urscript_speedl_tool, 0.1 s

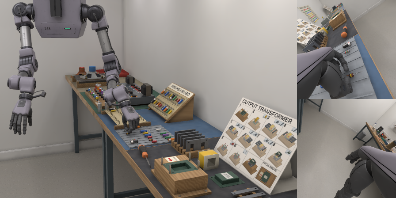R -594 615 1671, -1 100 0, -3 0 -100, 96, tips 15 -12 123, 26 105 124, 5 106 125, -16 106 122, -40 102 103. L -101 695 1835, -1 100 0, -57 0 82, 4, tips 16 -33 109, 22 -60 110, 5 -44 74, -11 -40 66, -27 -38 60. Base. Camera 1516, 0 27 96, 100 -1 0

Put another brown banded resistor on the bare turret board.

speedl(in_tool([0.000, 0.000, 0.000, 0.00, 0.00, 0.00]), a=5) # right
rq_move(0) # right
set_thumb([0.000, 0.000, 0.000]) # right
set_index([0.000, 0.000, 0.000]) # right
set_middle([0.000, 0.000, 0.000]) # right
set_ring([0.000, 0.000, 0.000]) # right
set_little([0.000, 0.000, 0.000]) # right
speedl(in_tool([0.004, 0.002, 0.033, 0.00, 0.00, 0.00]), a=5) # left
rq_move(244) # left
set_thumb([0.000, 0.000, 0.000]) # left
set_index([0.000, 0.000, 0.000]) # left
set_middle([0.000, 0.000, 0.000]) # left
set_ring([0.000, 0.000, 0.000]) # left
set_little([0.000, 0.000, 0.000]) # left
set_base([0.000, 0.000, 0.00])
